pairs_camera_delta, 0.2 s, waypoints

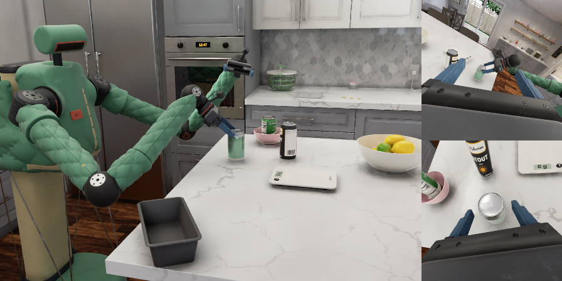R 82 -36 1656, 74 65 16, -4 28 -96, 84. L 126 -310 1893, -5 35 -94, -98 -20 -2, 110. Camera 552, -2 -96 -28

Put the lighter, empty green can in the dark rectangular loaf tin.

R: position x=+20 y=+27 z=+7 rotation rx=+0.0 ry=+0.0 rz=-0.2 | L: position x=+0 y=+0 z=+0 rotation rx=+0.0 ry=+0.0 rz=-0.1
